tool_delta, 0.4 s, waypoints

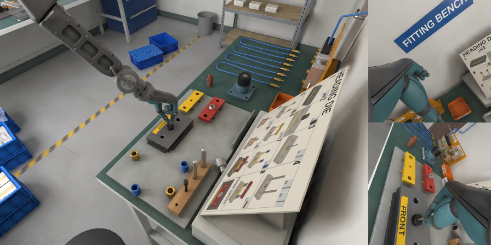R -69 574 543, 14 96 -26, 90 -2 43, 0, tips 16 39 124, 16 55 126, 6 45 63, -10 43 55. L 320 161 683, 0 100 0, -83 0 56, 96, tips 15 12 123, 21 -106 124, 4 -106 125, -13 -107 122. Camera 658, -2 74 67, 100 3 0

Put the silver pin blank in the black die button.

R502499504t501509497i501491497m500500500r500499501 L500500500
